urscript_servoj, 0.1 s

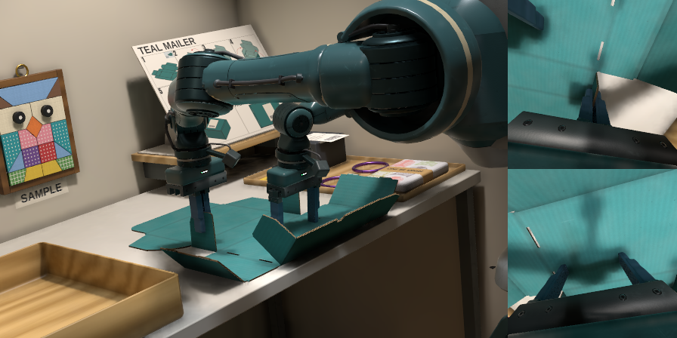R joints 75 21 -94 85 71 -78 68, 494 -61 796, 10 0 -99, 3 100 0, 92. L joints 90 9 -114 51 104 -71 38, 591 95 830, 1 1 -100, 3 100 1, 3. Torso joints 362. Base. Camera -504 1080 1273, 67 -70 -23, -74 -67 -12
servoj([1.3086, 0.3665, -1.6364, 1.4826, 1.2449, -1.3546, 1.1915]) # right
rq_move(41) # right
servoj([1.5631, 0.1602, -1.9826, 0.8932, 1.8218, -1.2465, 0.6659]) # left
rq_move(249) # left
set_torso([0.362])
set_base([0.000, 0.000, 0.0000])

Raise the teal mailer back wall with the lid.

servoj([1.2820, 0.3646, -1.6496, 1.4625, 1.2332, -1.3212, 1.1753]) # right
servoj([1.5583, 0.1523, -1.9767, 0.8800, 1.8277, -1.2427, 0.6597]) # left
rq_move(248) # left
set_torso([0.360])
set_base([0.000, 0.000, -0.0003])
